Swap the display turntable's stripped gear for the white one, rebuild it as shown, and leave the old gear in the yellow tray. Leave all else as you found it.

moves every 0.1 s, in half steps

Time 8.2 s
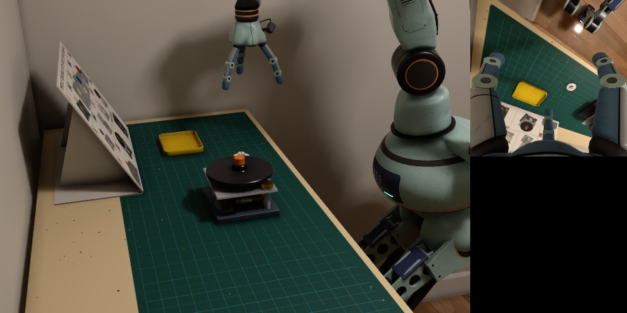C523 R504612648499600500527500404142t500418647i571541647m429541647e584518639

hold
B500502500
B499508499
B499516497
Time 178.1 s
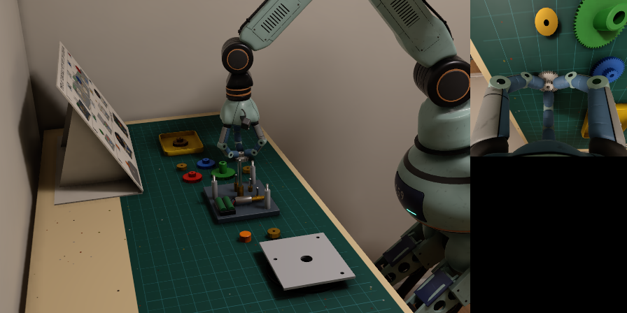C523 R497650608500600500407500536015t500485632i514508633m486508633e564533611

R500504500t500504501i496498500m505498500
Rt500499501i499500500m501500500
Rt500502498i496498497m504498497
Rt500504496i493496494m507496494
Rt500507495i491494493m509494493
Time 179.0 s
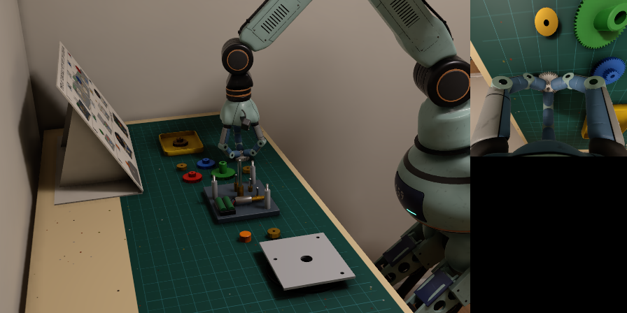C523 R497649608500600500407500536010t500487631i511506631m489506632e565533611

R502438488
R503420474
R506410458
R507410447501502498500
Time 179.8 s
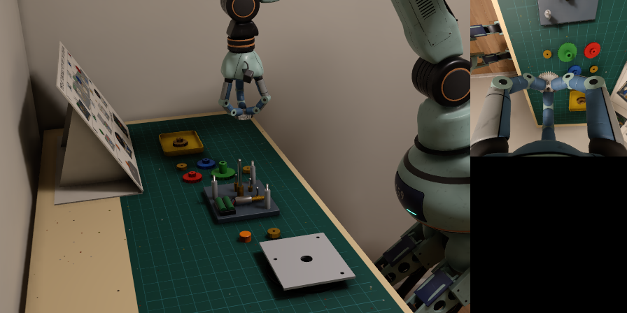C523 R500615588500600500407500538010t500487631i511506631m488506632e580524607

R513436415500502500500
R514444410500502500500
R513460408
R512478406498502499500
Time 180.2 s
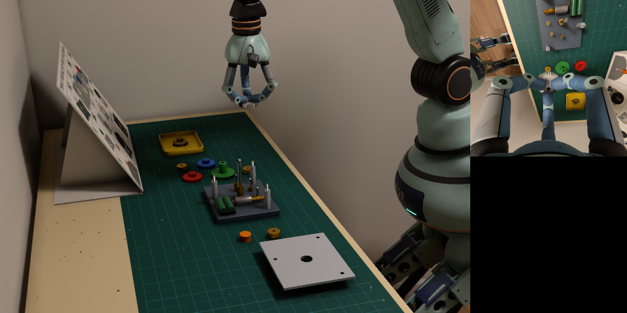C523 R503603569500600501408500539010t500487631i511506631m488506632e581524602

R513504415
R511530426498502499500
R509560445
R506582461499502502500
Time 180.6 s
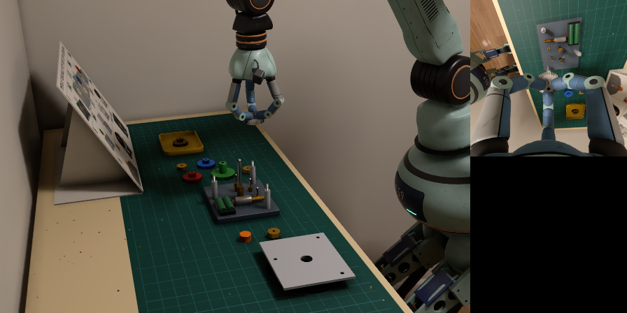C523 R505609553501600500409500540010t500487631i511506631m488506632e577527596

R505594478499502502500
R503602490
R501598498
R500586500
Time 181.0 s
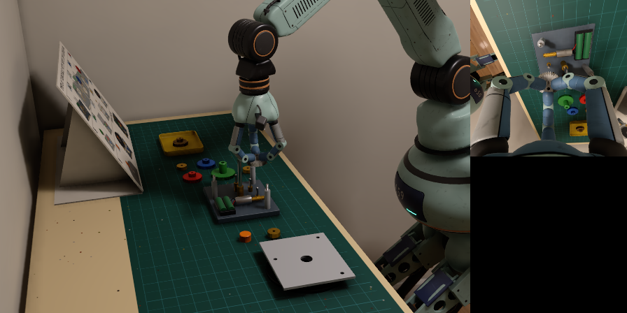C523 R505630550500600500409500541010t500487631i511506631m488506632e572532592

R500562500
R502542501
R502520501
R500508500
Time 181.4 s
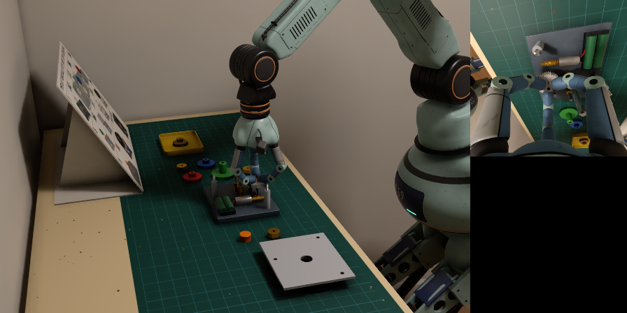C523 R505640550500600500409500541010t500487631i511506631m488506632e569534590

hold
hold
R500502500
R500506500
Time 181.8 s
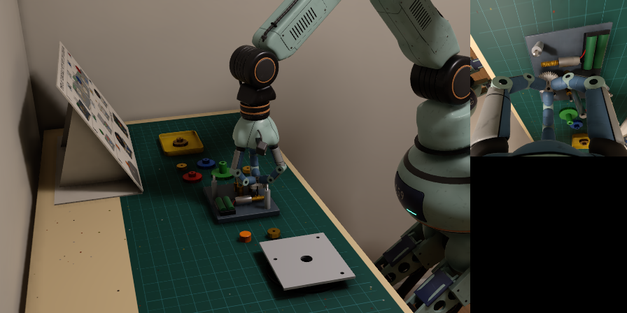C523 R505641550500600500409500541010t500487631i511506631m488506632e568535590

R501510498
R500510500
R500508500
R500508500
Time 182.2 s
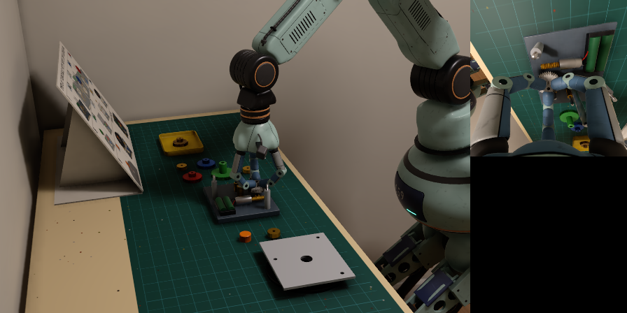C523 R505643549500600500409500541010t500487631i511506631m488506632e568535590

hold
hold
hold
R500508500508500506500
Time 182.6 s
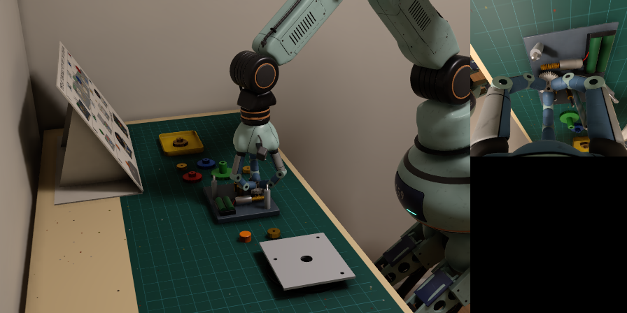C523 R505644550499600500409499541010t500487631i511506631m488506632e567536589

R501516498513500513500
R501516498513500513500
R501510498508500509500t500505497i494497497m506497497
Rt500501499i498499499m502499499
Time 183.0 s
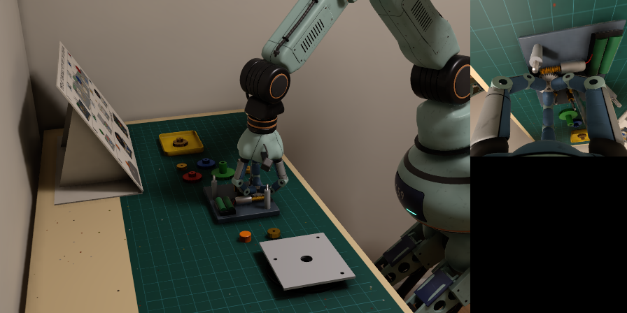C523 R505646550492599508409489541010t500487631i511506632m488506632e568536587

Rt500499500i501500500m499500500
Rt500496500i503501499m498501499
R500500500t500496500i503502499m497502499
hold
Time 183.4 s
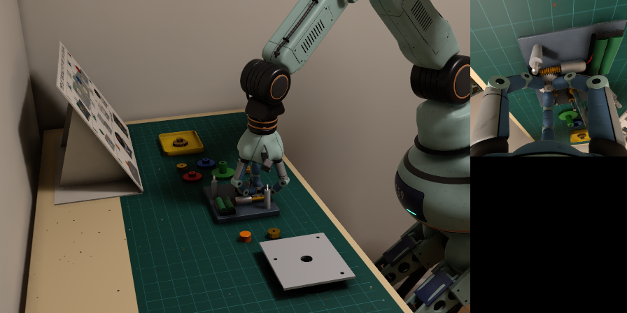C523 R505646549492599508409489541017t500483631i514508631m485508632e568536587

hold
Rt500499501i502501501
Rt500499501m499501501
Rt500499501
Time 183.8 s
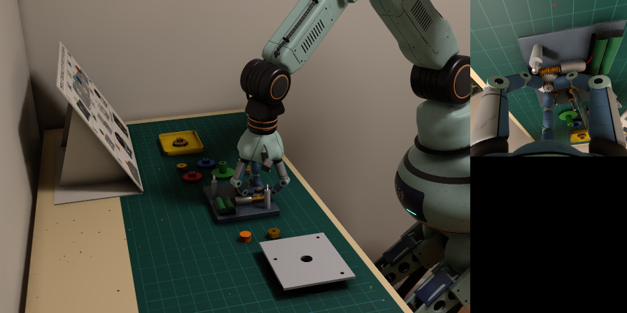C523 R505646549492599508409489541020t500482632i516509632m484509632e568536587

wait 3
Rt500499500
hold
hold
R500478500
R500454500
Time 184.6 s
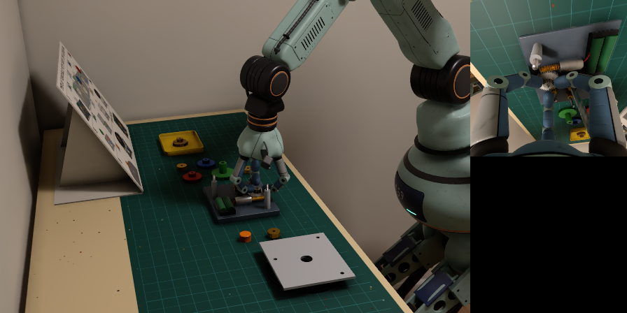C523 R505643549492599508409489541021t500481632i516509632m484509632e569535587

R500426500
R499408502
R495400506501496498500
R491402514501492496500
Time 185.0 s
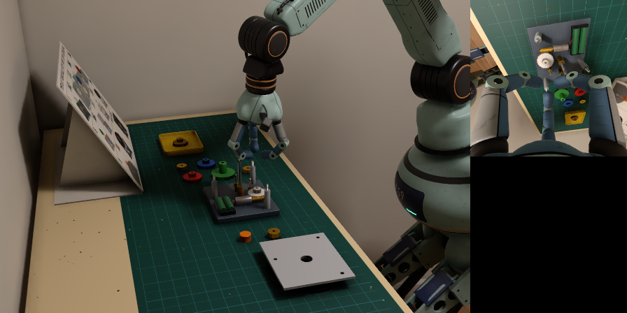C523 R505623550492599508409489539021t500481632i516509632m484509632e575530592

R482420529499488494500
R470440546498486496500
R461468564498486496500
R452492577498486496500
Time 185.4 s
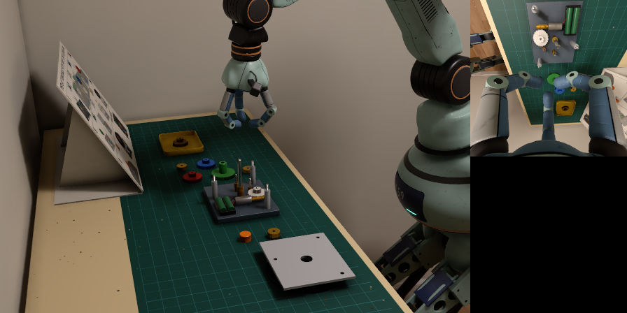C523 R499612560494600506405492530021t500481632i516509632m484509632e576528597

R449518582498484496500
R447534583498482496500
R450546583498482496500
R454554579498482496500
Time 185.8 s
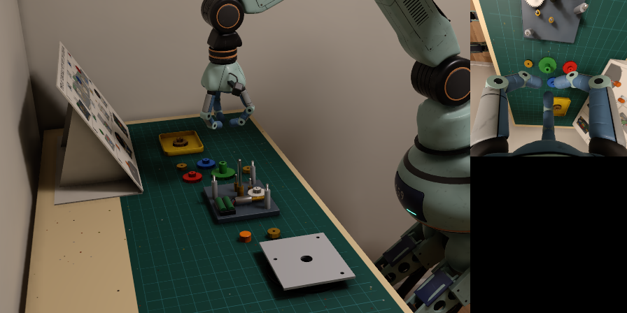C523 R487620580497600503401497516021t500481632i516509632m484509632e569531601

R456558573497482497500
R457564571497482497500
R461570564497484497500
R466570555497486497500
